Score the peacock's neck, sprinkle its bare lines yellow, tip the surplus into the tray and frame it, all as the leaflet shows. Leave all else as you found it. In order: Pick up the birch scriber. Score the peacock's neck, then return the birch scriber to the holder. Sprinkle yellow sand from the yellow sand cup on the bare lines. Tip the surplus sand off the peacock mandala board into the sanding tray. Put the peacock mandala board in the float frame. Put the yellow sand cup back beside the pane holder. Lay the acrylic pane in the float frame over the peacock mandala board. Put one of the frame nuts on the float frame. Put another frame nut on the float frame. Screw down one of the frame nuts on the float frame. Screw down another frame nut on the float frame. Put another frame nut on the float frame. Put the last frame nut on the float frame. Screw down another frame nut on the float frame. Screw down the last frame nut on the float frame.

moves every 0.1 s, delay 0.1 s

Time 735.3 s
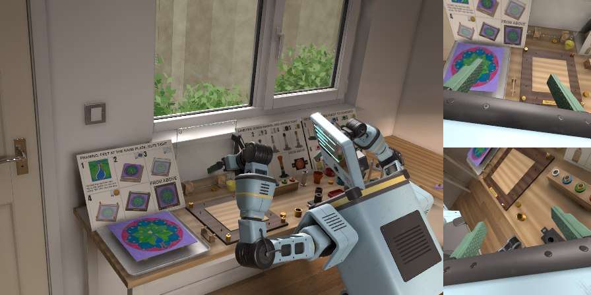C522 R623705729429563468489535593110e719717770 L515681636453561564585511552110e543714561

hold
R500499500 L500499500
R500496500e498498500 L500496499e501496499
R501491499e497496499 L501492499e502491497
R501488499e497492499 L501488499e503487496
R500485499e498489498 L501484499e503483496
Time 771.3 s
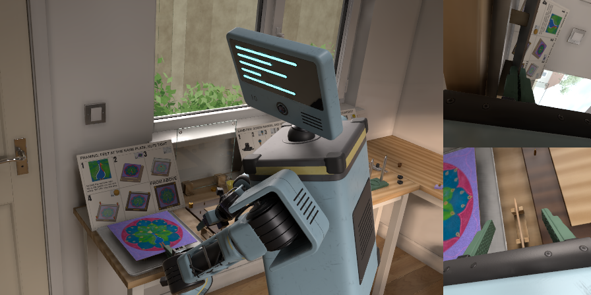C522 R507744650463577553582500557080e577674672 L470752616445500583499400500002e491701513

R508462524501501500500e520472514
R514477538501502500500e531475513
R518491548501502501500e538478510
R518500550501501501500
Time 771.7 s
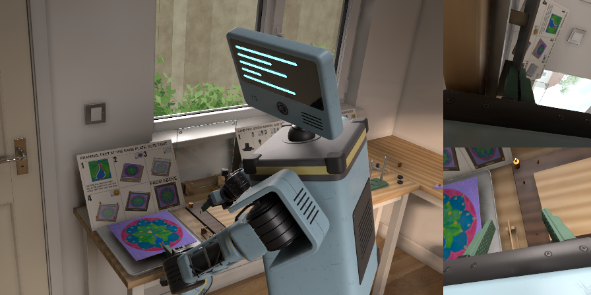C522 R512733665464576554583500555080e589663678 L470752616445500583499400500002e491701513

R518503552502501501500
R519504552
R518504550501501501500
R518503550501502501500
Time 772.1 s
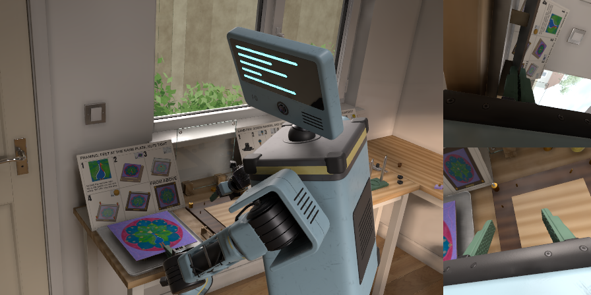C522 R520734687464574556584500554080e603656679 L470752616445500583499400500002e491701513

R518504551
R518504551501501500500
R519504551502501501500
R519503550502501501500
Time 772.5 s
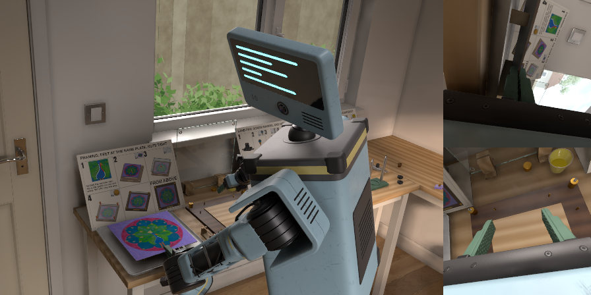C522 R527736709464573558585500552080e611653679 L470752616445500583499400500002e491701513

R519503550501502501500
R518503550501502501500
R518504550
R518504549501501500500
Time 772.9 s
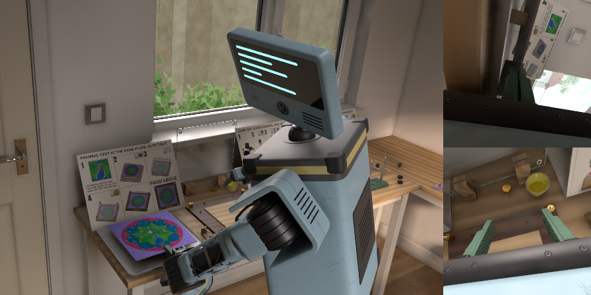C522 R534737728465572560586500550080e613652678 L470752616445500583499400500002e491701513

R515503542501501500500
R511501531501501501500
R506500517
R502500505
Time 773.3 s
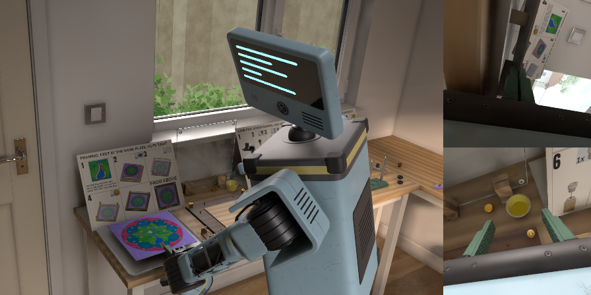C522 R540738745465571561587501549080e611653678 L470752616445500583499400500002e491701513

hold
hold
hold
R495510507e487504502
R490520515
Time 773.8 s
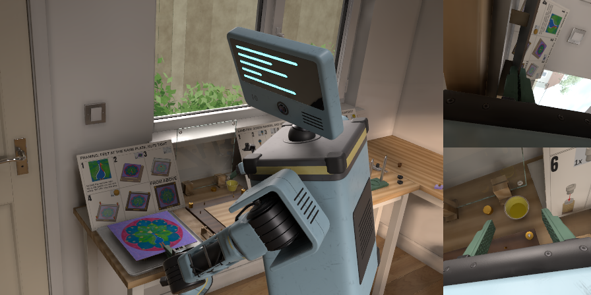C522 R539740746465571561587501549080e609654679 L471752616445500583499400500002e491701513

R487525520
R488527520500500499500
R490525517
R491522514
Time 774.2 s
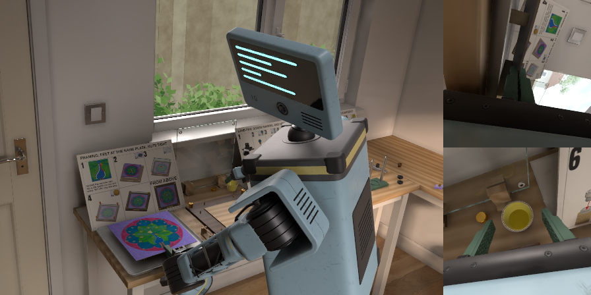C522 R534751754465571561587500550080e595663678 L470752616445500584499400500002e491701513

R494519511
R495514507
R497508504
hold
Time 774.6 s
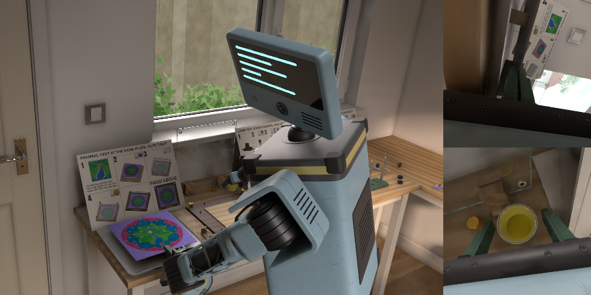C522 R531757758465571561587500550080e585668676 L470752616445500584499400500002e491701513

R501500501
hold
hold
R500500500500500500497
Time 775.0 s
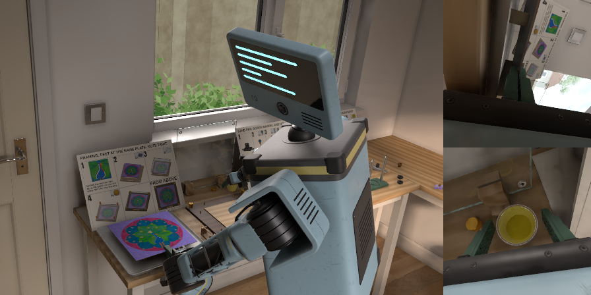C522 R532757758465571562587500549080e585669676 L470752616445500583499400500002e491701513

hold
R500500500500500500497
hold
R499500500500500500497
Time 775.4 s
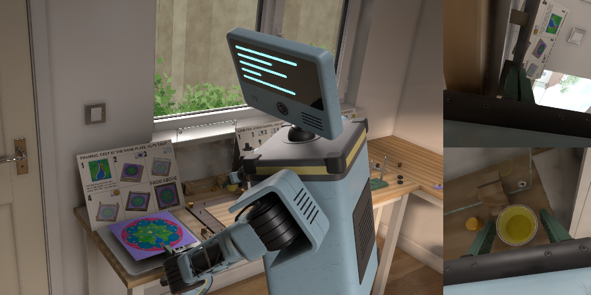C522 R532757758465571562587500549074e585669676 L470752616445500583499400500002e491701513

hold
R500500500500500500497
hold
R500500500500500500497
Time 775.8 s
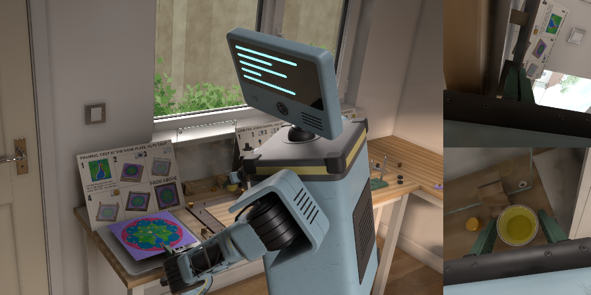C522 R531757758465571562587500549068e585669676 L470752616445500583499400500002e491701513

hold
R500500500500500500497
hold
R500500500500500500497
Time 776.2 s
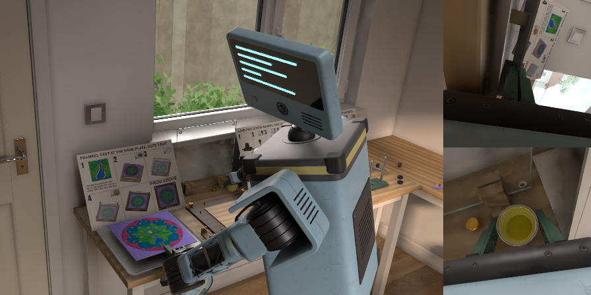C522 R531757758465571562587500549062e585669676 L470752616445500583499400500002e491701513

hold
hold
R500500500500500500497
hold
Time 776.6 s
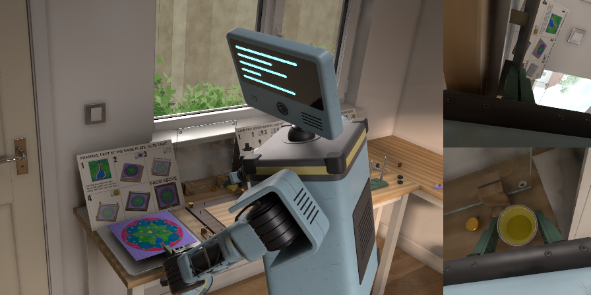C522 R531757758465571562587500549059e585669676 L470752616445500583499400500002e491701513

hold
R502484497
R504467494
R505457492
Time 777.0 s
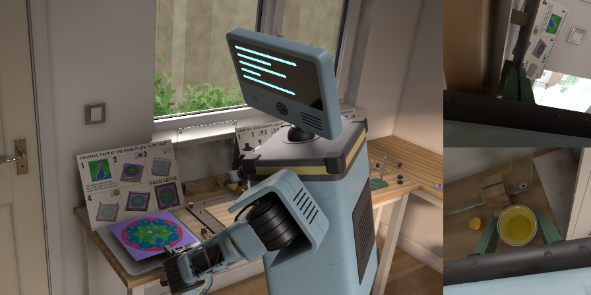C522 R532750757465571562587500549059e591663678 L470752616445500583499400500002e491701513

R503458487500501500500
R496464477497504499500
R488473466494507498500
R481485457492510498500
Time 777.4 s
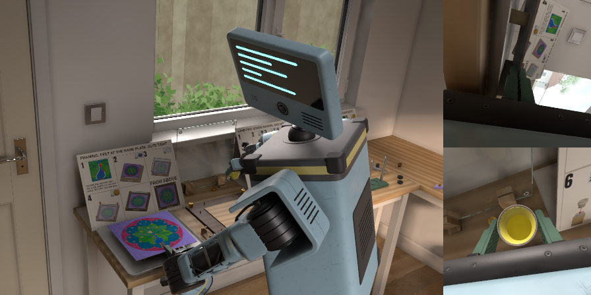C522 R531735747470574561590500544059e602653680 L470752616445500583499400500002e491701513

R477494452492511497500
R475499450491512497500
R475499450491512497500e477499501
R475499451490512497500
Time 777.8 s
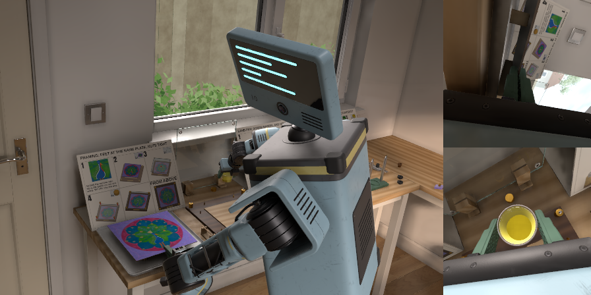C522 R521733727483582555596501528059e597652680 L470752616445500583499400500002e491701513

R475499450490512498500
R475501450489513498500
R474501450489513499500
R472501451489513500500e468503496
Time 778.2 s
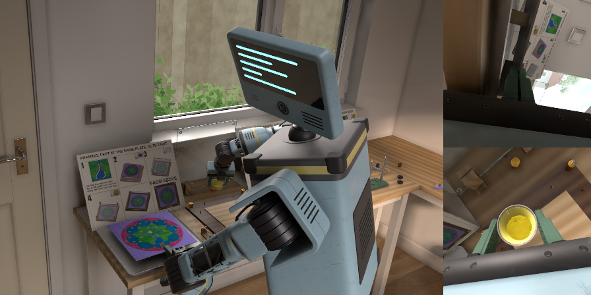C522 R511733706494590544600502510059e585654679 L470752616445500583499400500002e491701513

R472502450488513501500e467503495
R472501452487514502500
R473500453487514502500
R473501454487513502500
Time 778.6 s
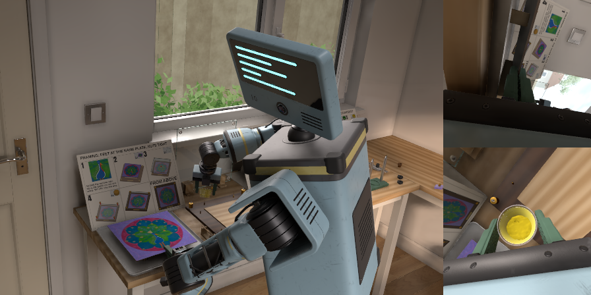C522 R499734685500596528599504489059e572656677 L470752616445500583499400500002e491701513

R472502453487513502500
R473502455488514502500
R472501454488514503500e475506488
R472501455487513504500e477506488
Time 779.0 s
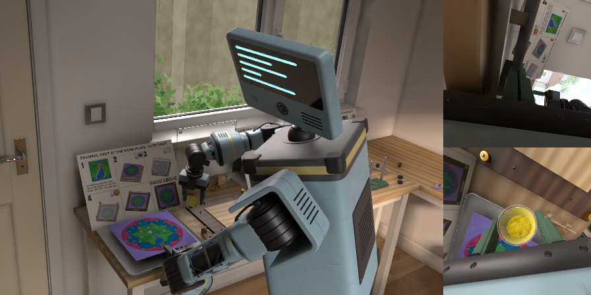C522 R487734664500600510595503468059e560659672 L470752616445500583499400500002e491701513

R471502458487513504500e479508487
R472505461487513505500
R471506465488513506500
R471507469489513507500
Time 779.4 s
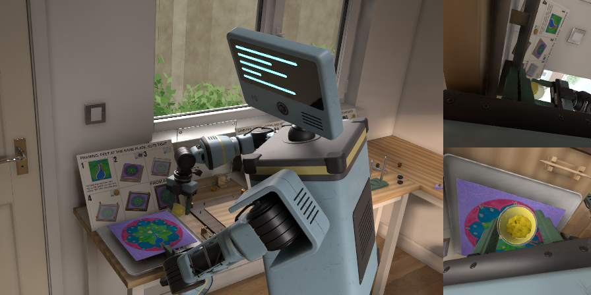C522 R475736648493599492586501450059e552664666 L470752616445500583499400500002e491701513

R471508473489512509500
R472509475489512510500
R472510476489512509500
R472509477489512509500e492513489
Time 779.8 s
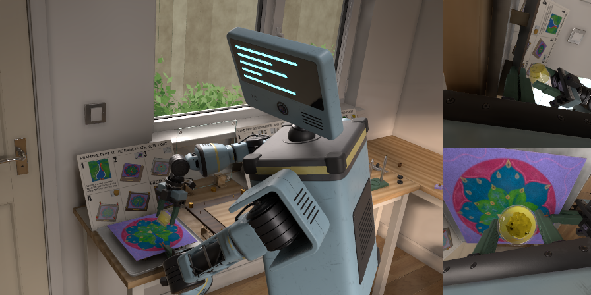C522 R463740636479595478575502434059e548670661 L470752616445500583499400500002e491701513

R472508478489512509500e493512489
R476507481491510508500
R482505485493507507500
R490503492496504504500
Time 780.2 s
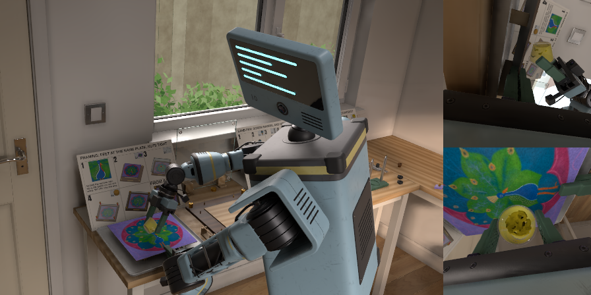C522 R452743628464588470565500424059e546675656 L470752616445500583499400500002e491701513

hold
hold
hold
hold
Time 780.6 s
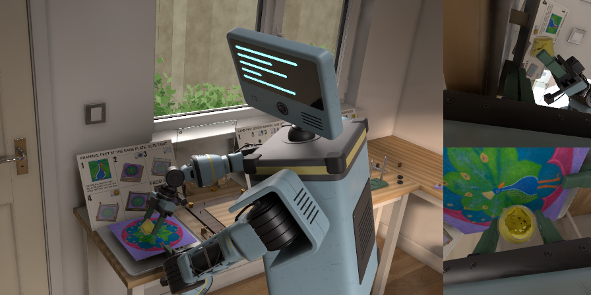C522 R452743627463588469564500423059e546676656 L470752616445500583499400500002e491701513

hold
hold
hold
R500502500498500503500
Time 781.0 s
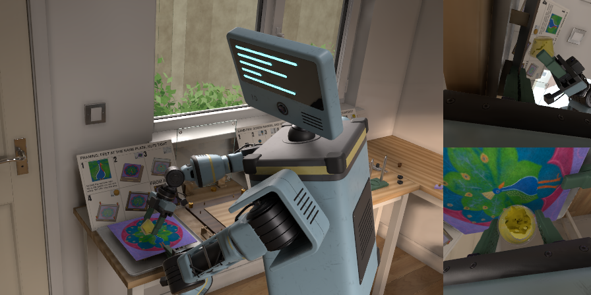C522 R452743627463588469564500423059e546676656 L470752616445500583499400500002e491701513

R500504501496500506500
R500503502495500507500
R500500503495500507500
R500499502494500507500
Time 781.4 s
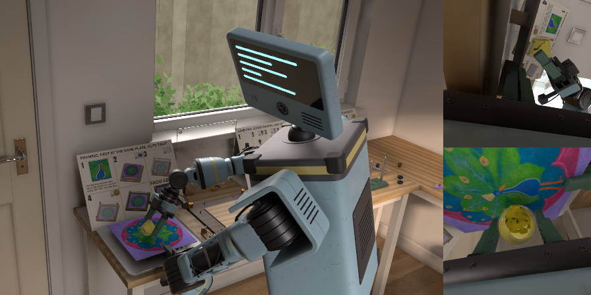C522 R452744628455582463564500423059e550679657 L470752616445500583499400500002e491701513

R500499502494500506500
R502498499496500505500
R504499494497500504500
R505499492498500503500
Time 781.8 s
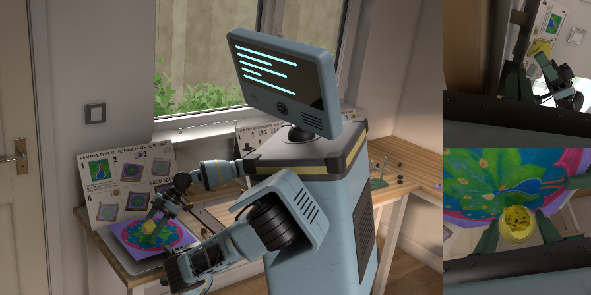C522 R452744627449575458564500423059e554682658 L470752616445500583499400500002e491701513

R505500492498500503500
R503499489498500502500
R502500486498500502500
R501500485498500502500
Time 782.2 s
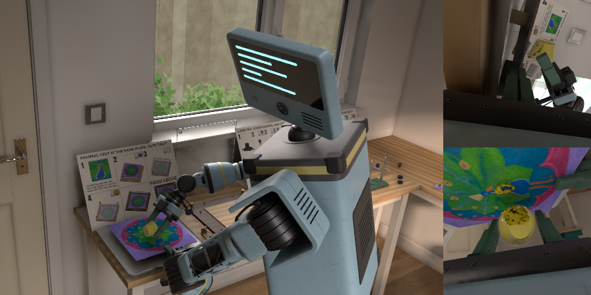C522 R454743623447572456564500423059e557684658 L470752616445500583499400500002e491701513

R502500486498500502500
R504499493498500502500
R508500501499500502500
R510500506499500502500
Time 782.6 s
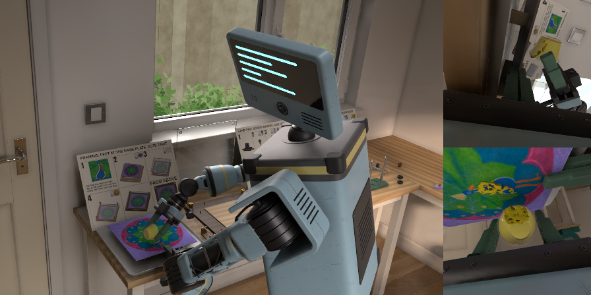C522 R456744619444570455563500423059e559685659 L470752616445500583499400500002e491701513

R509499506498500502500
R502499507498500502500e505499503
R495500508498500502500
R492500508498500502500
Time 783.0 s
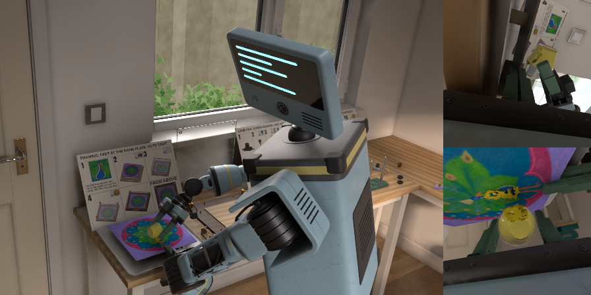C522 R457743623442567453563500423059e562685660 L470752616445500583499400500002e491701513

R493500506499500502500
R495500500499500502500
R497499493499500502500
R498500488498500502500
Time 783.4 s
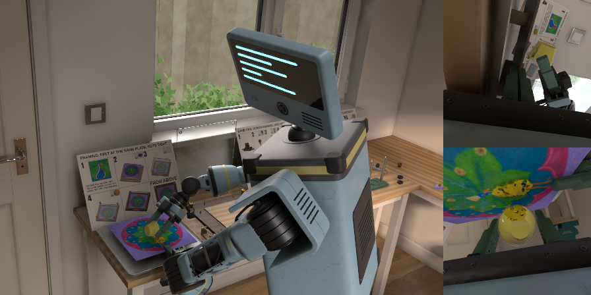C522 R455743623441564452563500423059e561687659 L470752616445500583499400500002e491701513

R499499488498500502500
R503500494498500502500
R507499501498500503500
R510500504498500503500
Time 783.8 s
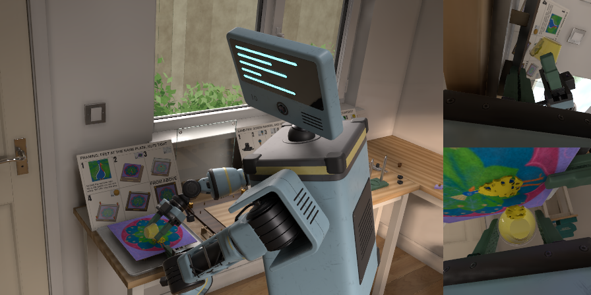C522 R456743620438561450563500423059e563688658 L470752616445500583499400500002e491701513

R509499504497500503500
R503500506496500504500
R497499509496500505500
R495500510496500505500
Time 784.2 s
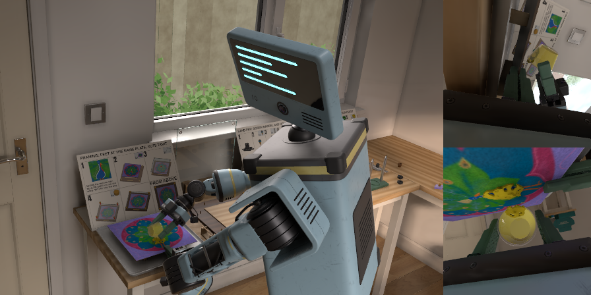C522 R457743623435554447563500423059e567691658 L470752616445500583499400500002e491701513

R494500510496500506500
R494500510496500505500
R496500510497500504500
R497499507
